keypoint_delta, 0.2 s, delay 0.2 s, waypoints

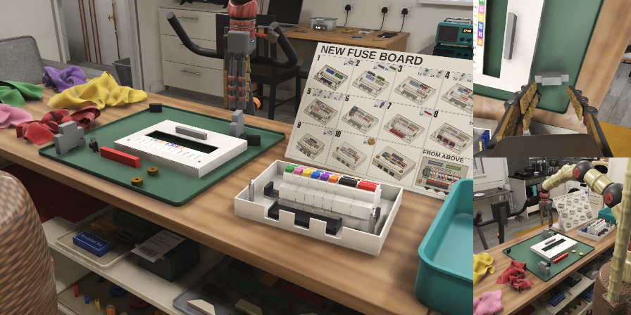R 13 363 1177, -1 100 -1, 31 1 95, 60. Base. Camera 480, 0 42 91, 100 0 0

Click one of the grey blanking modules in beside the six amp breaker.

R501539498511501530491500473 B500501500
